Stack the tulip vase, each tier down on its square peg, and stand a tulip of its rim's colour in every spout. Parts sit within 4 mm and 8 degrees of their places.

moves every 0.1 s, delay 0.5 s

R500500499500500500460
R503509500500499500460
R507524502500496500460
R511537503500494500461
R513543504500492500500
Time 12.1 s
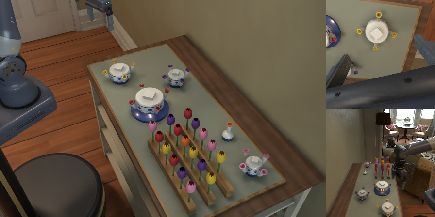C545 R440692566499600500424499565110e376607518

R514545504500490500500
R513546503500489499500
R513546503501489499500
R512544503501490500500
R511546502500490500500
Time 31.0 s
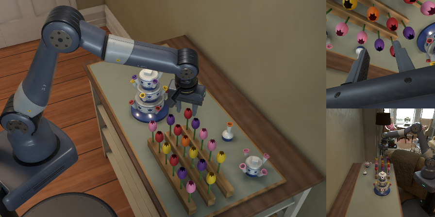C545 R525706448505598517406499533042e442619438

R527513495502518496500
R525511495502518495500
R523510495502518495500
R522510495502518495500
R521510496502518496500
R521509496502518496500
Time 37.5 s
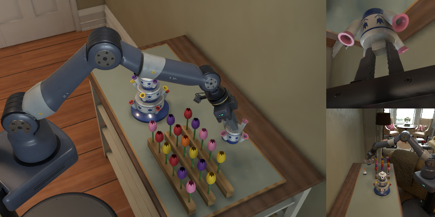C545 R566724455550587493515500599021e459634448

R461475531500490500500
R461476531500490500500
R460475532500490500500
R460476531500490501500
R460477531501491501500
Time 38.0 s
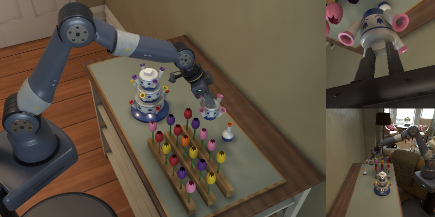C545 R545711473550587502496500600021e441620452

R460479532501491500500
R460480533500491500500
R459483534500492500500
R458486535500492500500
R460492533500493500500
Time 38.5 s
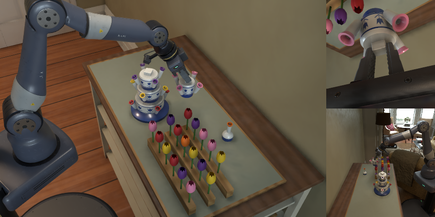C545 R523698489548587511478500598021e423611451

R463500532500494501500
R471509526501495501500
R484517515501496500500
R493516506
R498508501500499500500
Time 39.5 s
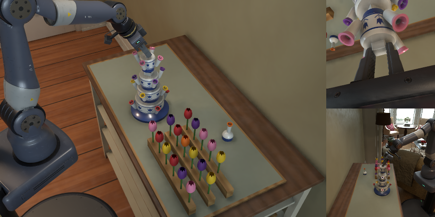C545 R491695517545587522457500590021e409607452

R501500498
hold
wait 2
R500500500
R501502500
R501504499
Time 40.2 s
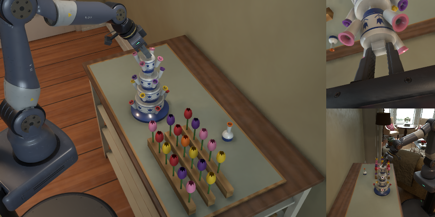C545 R491696516545587522457500590021e409607452

R501505499
R500505499
R500505499499500500500
R500504499
R500504499
R500503499
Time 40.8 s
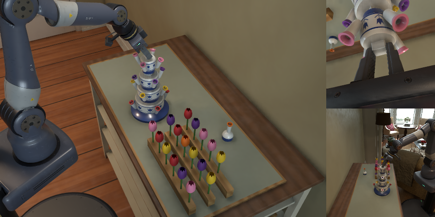C545 R491697516545587522457500590021e409607453

R500503499
hold
hold
hold
R499501500
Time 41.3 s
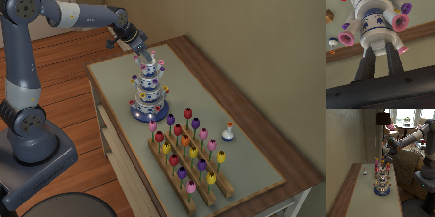C545 R491700516545587521457500590021e411608454

R499500500
hold
hold
R499501500501500500513
hold
hold
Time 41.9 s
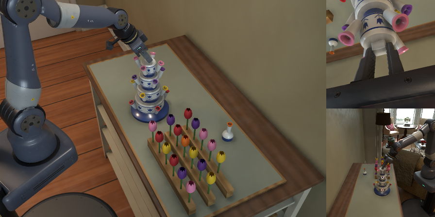C545 R491701516545587521457501590021e411608454

hold
R498493497
R493483493499500500500
R494478486499502500500
R502482478500503500500
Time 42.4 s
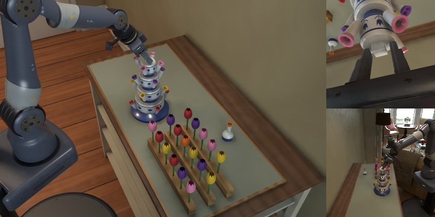C545 R491701517545587522457500590034e411608454

R515491470500505501534
R527500465500507501500
R535510466500508502500
R539517470500509502500
R540522476499510501500
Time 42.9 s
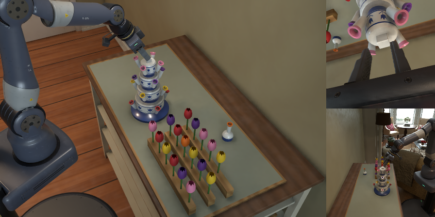C545 R490694511545587520459500591034e406606449

R541526480499510501500
R541528483500510501500
R540528486500511501500
R540530487500511501500
R540530488500511502500
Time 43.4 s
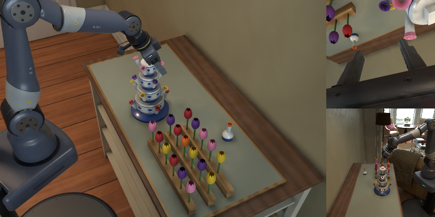C545 R506698496545588514471499596067e412608449

R540530487500511501500
R539530487500510501500
R538530487500509501500
R538530486500510501500
R536530485500509501500
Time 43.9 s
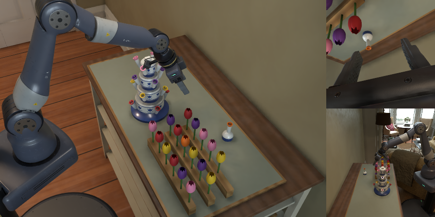C545 R528714488544590505491499600068e433616456

R535532485500508501500
R530532487500506500500
R522529490500505500500
R513520494
R505509498
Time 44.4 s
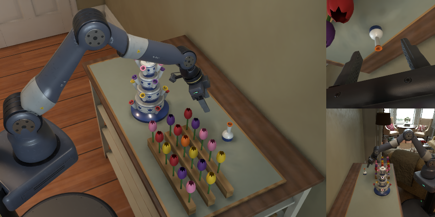C545 R550731482541591496510499600068e454632460

hold
hold
hold
hold
hold
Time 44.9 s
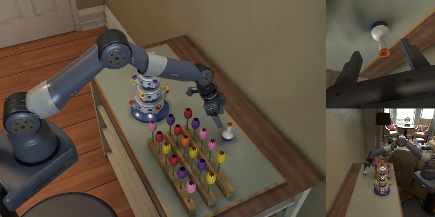C545 R562746476539592493519500598068e468649460

R498499500
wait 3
R504512498
R510525497
R514534496
R516535496
R513530496
R509521497
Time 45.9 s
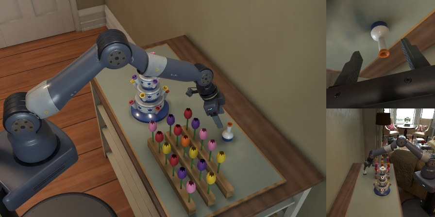C545 R562746477540592493519500598068e468649460

R506514499
R504509499
R501504499
hold
hold
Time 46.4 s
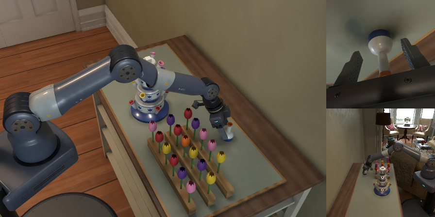C545 R570763475539592493519500598068e476667460

hold
R499499500500501500469
hold
R499499500500500500500
hold
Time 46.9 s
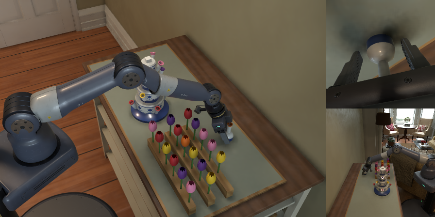C545 R571767475540592493519500598068e477670460

hold
hold
R499492500
R498480500499500500500
R492467502496499502490
R484457506492500504500
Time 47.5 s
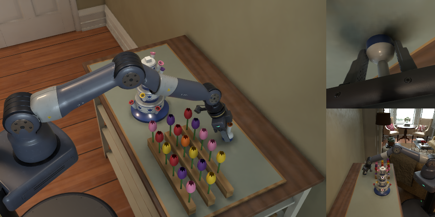C545 R571767475539592493519500598045e477670460

R477454509489500505500
R473454511488500506500
R470457512487500506500
R468457513485501507500
R467458514485501507500
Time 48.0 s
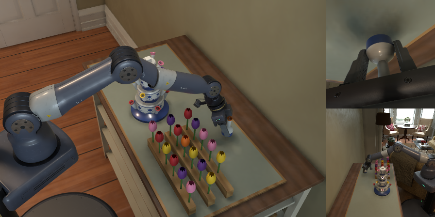C545 R568755476537592487518506598045e474662462

R466458514485500507500
R467460514486500507500
R466460515487500507500
R467462514489501506500
R470464513490501504500
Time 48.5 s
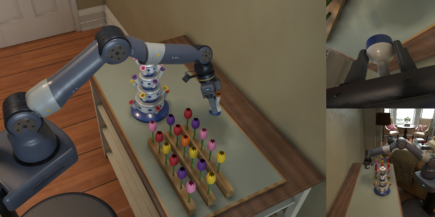C545 R554734482528590467517529594045e466651469

R478474510493500503500
R489487504
hold
hold
hold
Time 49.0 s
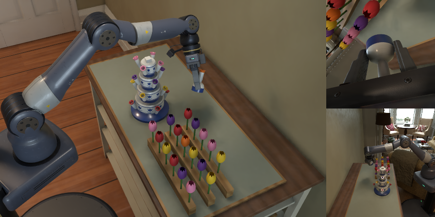C545 R535711490518582445512554584045e456643478

hold
hold
R499500499
hold
hold
R500499499
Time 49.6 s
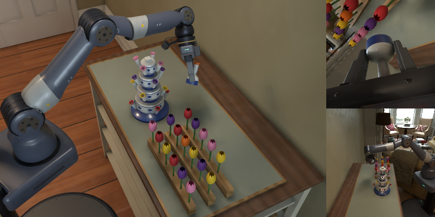C545 R533708492517580443511556582045e454642479

hold
R497498500
R485490507504502498500
R473480515508503495500
R465473520511505493500
R463474521513506492500
R463475521515506491500
R464477520515506491500
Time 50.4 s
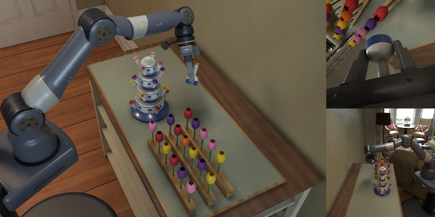C545 R531707493517581444512554583045e452640478

R464479521515507491500
R463484522514507492500
R461492523514506492500
R462501522513505493500
R471511516509504495500
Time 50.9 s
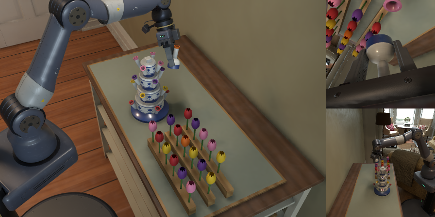C545 R511694504526589463528530591045e433622472

R484517508505502497500
R494512503503501499500
hold
R500499499
hold
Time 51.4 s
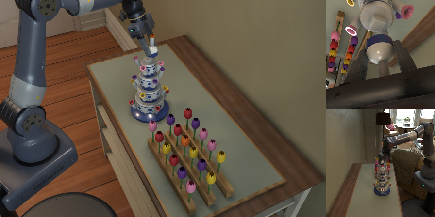C545 R492692515535592481540503592045e418613466

R500500499
R500502499
R500504499
R500505499
R500505499
R500505499
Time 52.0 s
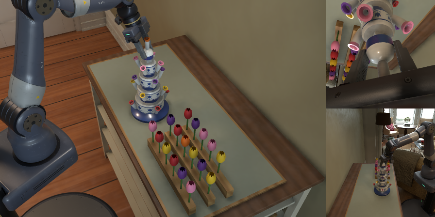C545 R491695516536592483541501591045e417613466

R500505499
R500505499
R499504499
R499503499
R500503499
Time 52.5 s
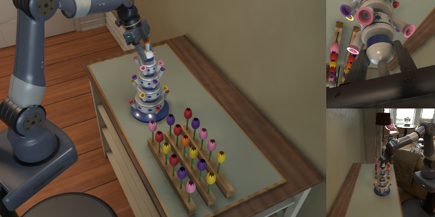C545 R491698516536592483541501591045e418613466

hold
hold
R499500499500500500513
hold
hold
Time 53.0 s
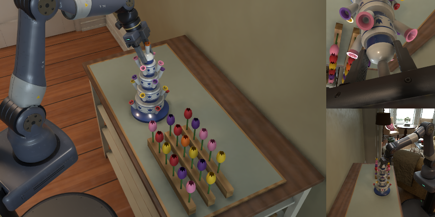C545 R491700516536592483541501591045e418613467

hold
R499497500
R494485502
R491473503
R498467500501499502500
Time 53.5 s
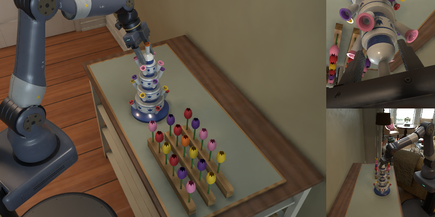C545 R491701516536592483541501591058e418613467

R510471494501498503488
R526483486501498505500
R536498480502497506500
R539513474502496507500
R538523470503495508500
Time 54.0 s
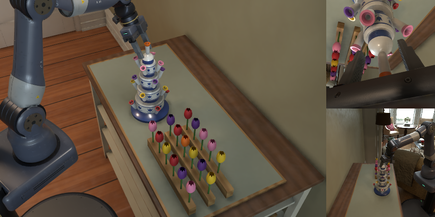C545 R489691517535592484540501592058e416612465

R534529469503495508500
R530531468503495508500
R528532466503495509500
R526531466503495509500
R524533465503495508500
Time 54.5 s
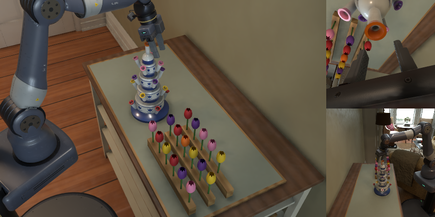C545 R506692506525596489534502594046e426615463

R522534464503496507500
R519538467502496507500
R516542472502496506500
R509544483501497504500
R504543491501499502500
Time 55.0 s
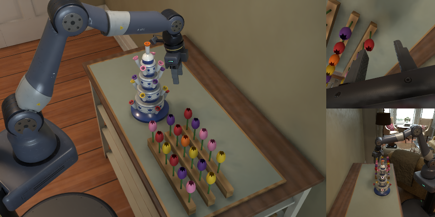C545 R521708491510599496526501597046e440621460

R500537497
R499526499500500500500
R498514500
R499504500
hold
